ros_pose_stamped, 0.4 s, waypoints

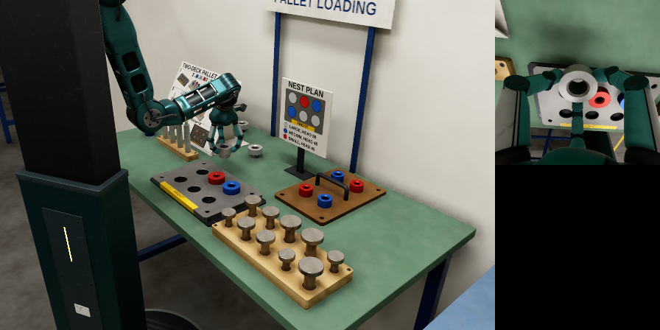R 412 -156 921, 1 0 -100, -82 -57 0, 48, tips 0 -31 152, 28 16 152, -28 16 152. Base. Camera -803 -680 1511, 84 30 -45, 35 -94 1
pose: {position: {x: 0.4117, y: -0.1558, z: 0.9211}, orientation: {x: -0.887, y: 0.462, z: -0.004, w: 0.000}}
gripper: {position: 0.0478}
thumb: {thumb_x: 0.0000, thumb_y: -0.0315, thumb_z: 0.1517}
index: {index_x: 0.0284, index_y: 0.0164, index_z: 0.1516}
middle: {middle_x: -0.0279, middle_y: 0.0161, middle_z: 0.1518}
base: {forward: 0.0000, left: 0.0000, turn_left: 0.000}

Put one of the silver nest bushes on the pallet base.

pose: {position: {x: 0.2738, y: -0.1309, z: 0.9125}, orientation: {x: -0.911, y: 0.411, z: 0.002, w: 0.001}}
gripper: {position: 0.0330}
thumb: {thumb_x: 0.0000, thumb_y: -0.0092, thumb_z: 0.1427}
index: {index_x: 0.0001, index_y: -0.0002, index_z: 0.1368}
middle: {middle_x: -0.0002, middle_y: -0.0002, middle_z: 0.1377}
base: {forward: -0.0001, left: 0.0000, turn_left: 0.000}
